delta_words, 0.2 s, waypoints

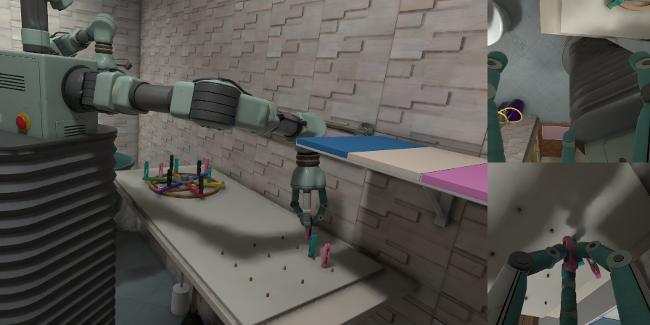R 206 345 796, 13 98 -13, 69 -19 -70, 13, tips 0 -11 147, 13 8 147, -15 9 147. L -509 113 1234, 0 100 0, 93 0 -36, 142, tips 0 82 147, 71 -41 147, -71 -41 147. Base. Camera 1279, 3 25 97, 99 -10 0

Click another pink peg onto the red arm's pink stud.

R left 30 up 30 away 30 ccw 7 tipleft 1 close 13t500512492i480488488m520489488 L right 0 tipaway 0 B500500500
